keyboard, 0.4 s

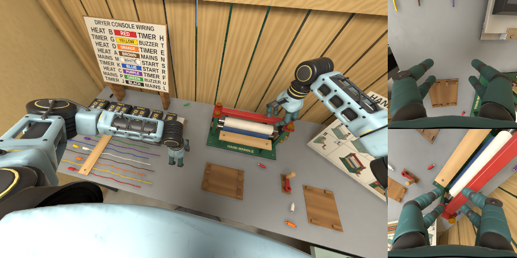R 344 482 371, 0 100 0, -43 0 90, 33, tips 19 -25 131, 19 25 131, -19 24 131, -19 -24 131. L -62 617 264, 3 99 10, 24 -10 97, 67, tips 19 42 131, 19 -42 131, -19 -42 131, -19 42 131. Base. Camera 1548, 0 84 55, 100 0 0

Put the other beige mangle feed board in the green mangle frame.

R> d10 s28 i2 q4 l3 z7 thumb 0 -4 0 index 0 4 0 middle 0 5 0 ring 0 -5 0 L> a29 f4 w1 q5
